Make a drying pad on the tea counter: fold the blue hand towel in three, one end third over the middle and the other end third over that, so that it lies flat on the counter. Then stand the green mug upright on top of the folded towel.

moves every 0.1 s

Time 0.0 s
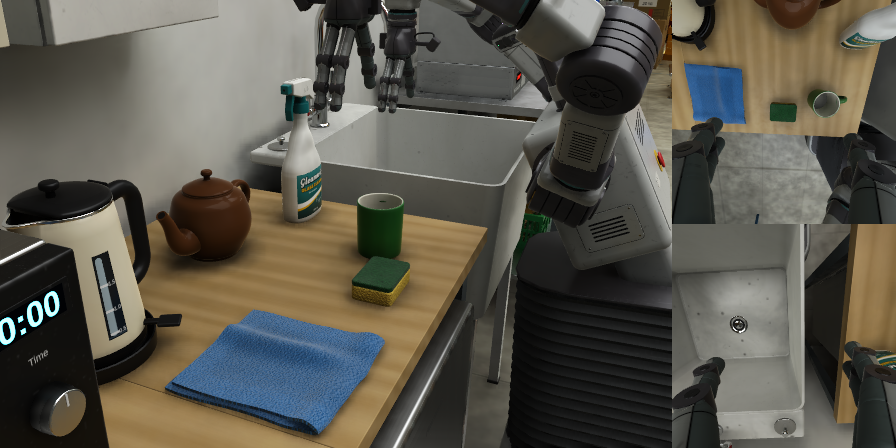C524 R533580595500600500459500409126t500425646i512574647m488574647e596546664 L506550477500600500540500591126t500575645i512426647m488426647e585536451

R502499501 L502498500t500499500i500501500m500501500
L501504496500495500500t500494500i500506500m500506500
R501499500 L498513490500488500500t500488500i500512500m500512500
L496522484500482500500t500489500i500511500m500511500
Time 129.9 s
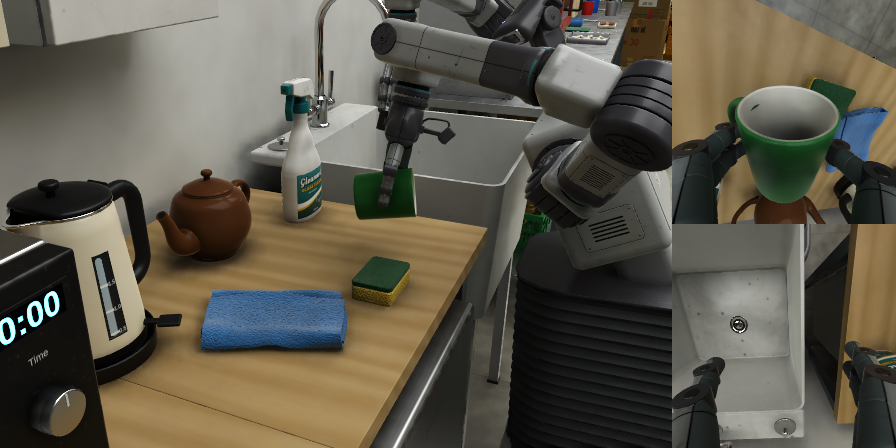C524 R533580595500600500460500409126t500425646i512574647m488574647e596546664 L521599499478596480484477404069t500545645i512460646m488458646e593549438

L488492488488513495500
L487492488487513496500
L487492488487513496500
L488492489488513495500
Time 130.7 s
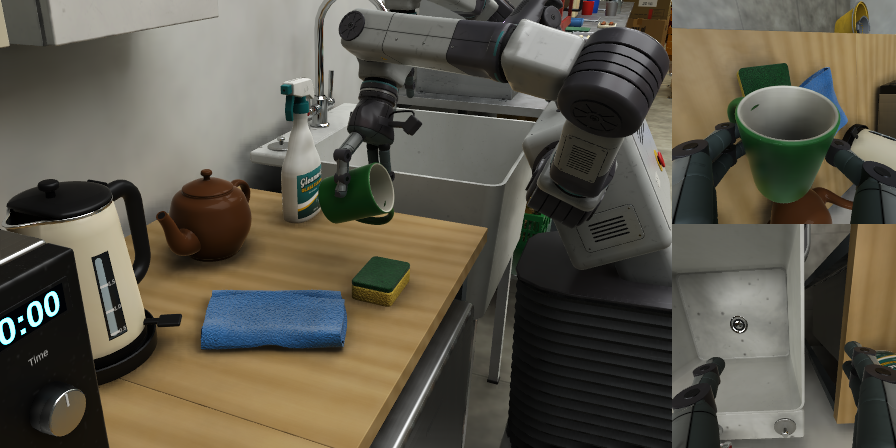C524 R533580595500600500460500409126t500425646i512574647m488574647e596546664 L508594486480586452442450435069t500545645i512459646m488458646e585541445

L489496487488513496500
L489497487487513495500
L490498487487513495500
L491499488488513495500
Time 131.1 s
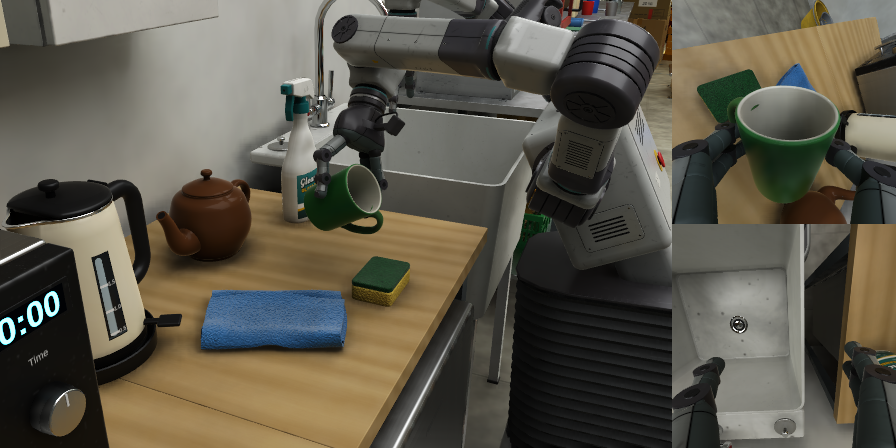C524 R533580595500600500460500409126t500425646i512574647m488574647e596546664 L503594480476577441428445458069t500545645i512459646m488458646e584540447

L491500487488513495500
L491501486487513495500
L491502486487513495500
L491503487488514495500
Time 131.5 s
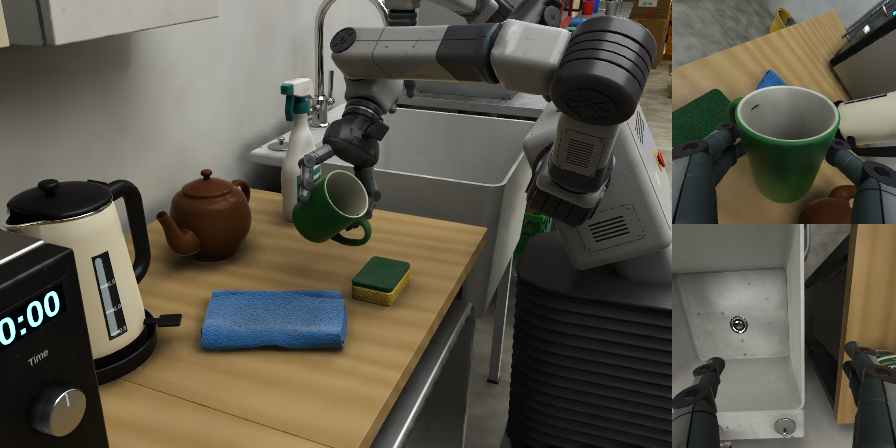C524 R533580595500600500460500409126t500425646i512574647m488574647e596546664 L498595474469568433417447484069t500545645i512459646m488458646e583539448

L492503486488514495500
L492502486487513496500e494510492
L492502486487513496500e492513490
L491503486488513495500
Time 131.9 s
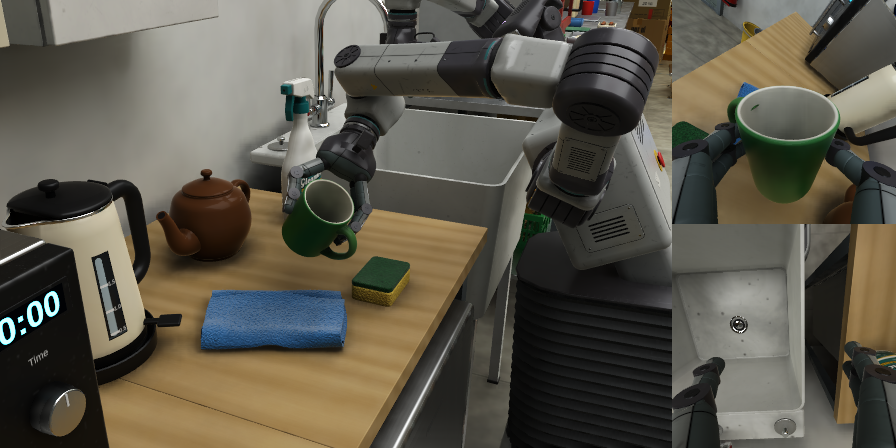C524 R533580595500600500460500409126t500425646i512574647m488574647e596546664 L493597467460557429413453511069t500545645i512459646m488458646e583542445

L492502486488513495500
L493501486488513495500e501503497
L492502486487513495500e499512490
L491502486487513495500e500511491
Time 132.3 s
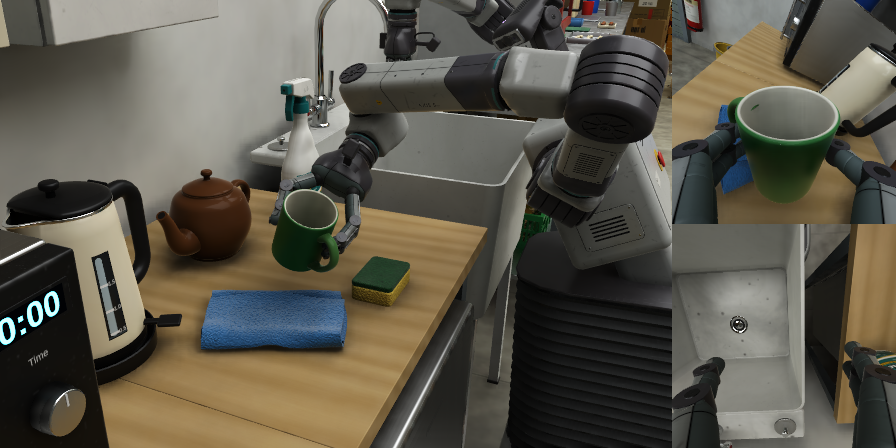C524 R533580595500600500459500409126t500425646i512574647m488574647e596546664 L489598462451549428413463533069t500545645i512459646m488458646e586545442

L491504486487513495500e504503497
L492501486488513495500
L493501486488513495500e507504496
L492502485488513495500e506510491
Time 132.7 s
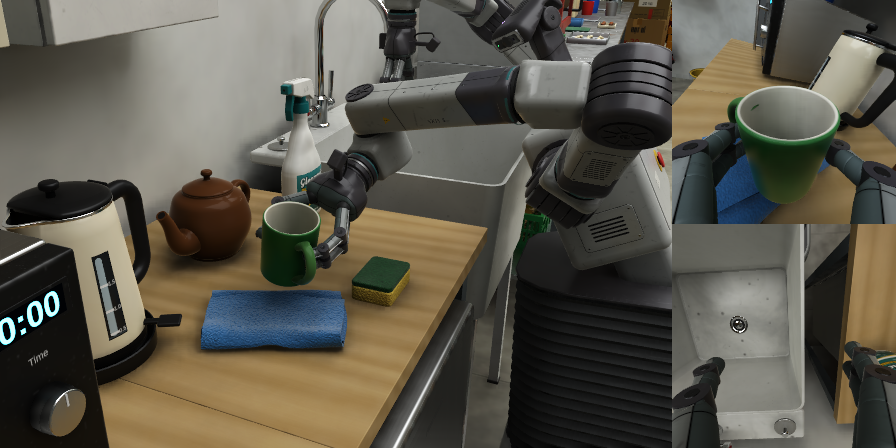C524 R533580595500600500460500409126t500425646i512574647m488574647e596546664 L484601454439539430421480558069t500545645i512460646m488458646e591546441

L491503485488513495500e506506495
L492502486488513495500e507500499
L494501488489511496500e506502498
L497499492493507497500e501504497
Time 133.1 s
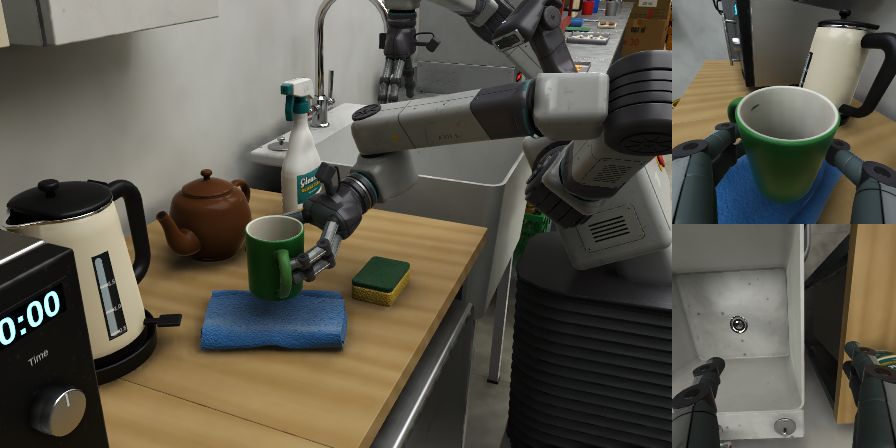C524 R533580595500600500460500409126t500425646i512574647m488574647e596546664 L480602448430532437432498574069t500545645i512460646m488458646e596547439

hold
hold
hold
hold
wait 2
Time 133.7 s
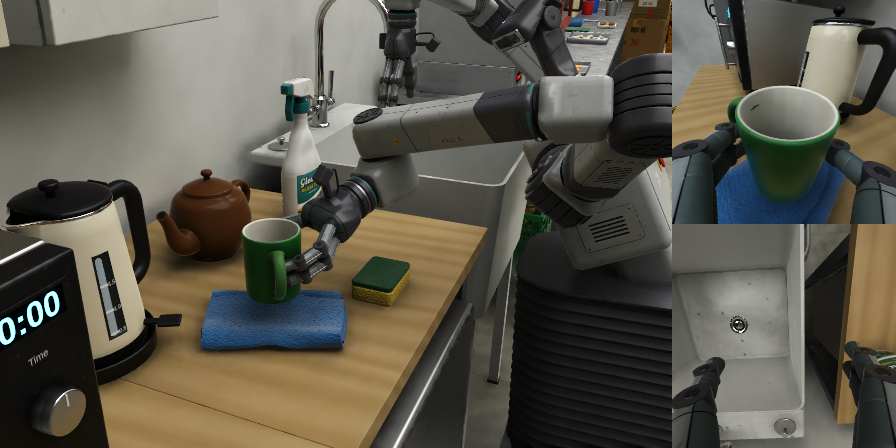C524 R533580595500600500460500409126t500425646i512574647m488574647e596546664 L479603447429532437434500575069t500545645i512460646m488458646e597548439

L501496501
hold
hold
hold
L502504500499500500500
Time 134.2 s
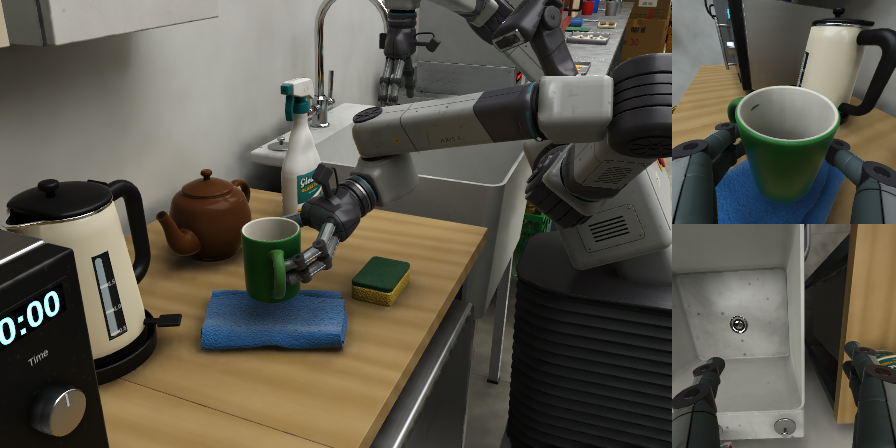C524 R533580595500600500460500409126t500425646i512574647m488574647e596546664 L479602448429532437434500575069t500545645i512460646m488458646e596548439

L502510500
L501513501499501500500
L501511502498501501500
L502510501
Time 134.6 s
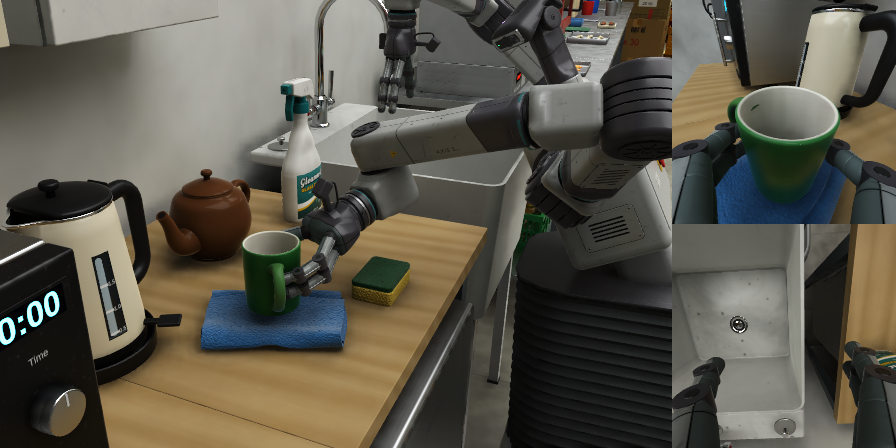C524 R533580595500600500460500409126t500425646i512574647m488574647e596546664 L479608448428530437435501576069t500545645i512460646m488458646e593548438

L502510501499500500500t500472496i500524496m500524496
L502505501t500490499i500508499m500508499
Lt500501500i500499500m500499500
Lt500501500i500499500m500499500
